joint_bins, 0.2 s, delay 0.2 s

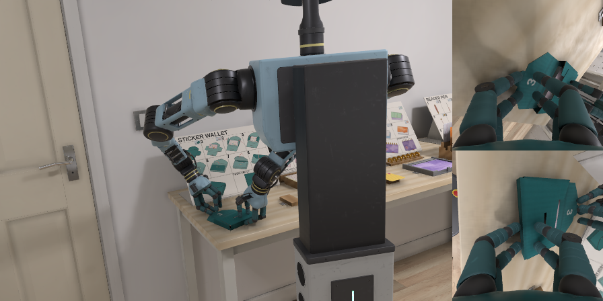R joints 66 -12 -124 89 -150 64 -81, 314 157 823, 43 26 -86, 74 45 51, 19, tips 18 -18 131, 19 18 131, -19 17 131, -19 -17 131. L joints 66 47 -105 64 -56 66 -117, 436 262 822, -28 -47 -84, -38 -75 54, 15, tips 19 16 131, 19 -16 131, -19 -15 131, -19 16 131. Torso joints 794. Base. Camera -906 363 1350, 97 -12 -22, -14 -99 -8

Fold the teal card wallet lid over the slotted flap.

128 128 128 128 128 128 128 45 128 128 128 128 128 128 128 128 128 128 128 128 127 133 129 134 128 123 126 36 128 128 128 128 128 128 128 128 128 128 128 128 128 128 128 128
